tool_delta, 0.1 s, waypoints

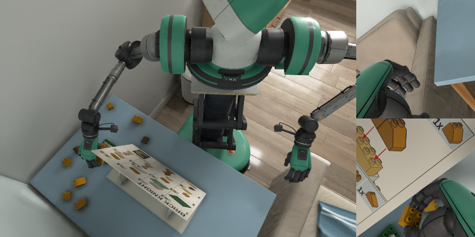R -383 967 313, -2 100 0, -23 0 -97, 26, tips 15 27 124, 23 67 125, 7 68 125, -10 42 56, -22 42 51. L 411 968 250, -4 99 -16, 15 17 97, 46, tips 15 -17 124, 21 -77 125, 4 -78 125, -12 -78 122, -27 -80 109. Base. Camera 1782, -4 89 46, 100 4 0

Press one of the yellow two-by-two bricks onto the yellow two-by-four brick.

R494450507501500544486t503526491i498486496m499487495r500500500l500500500 L500501500500500500501t500500500i500500500m500499500r500500500l500499500 B500500500
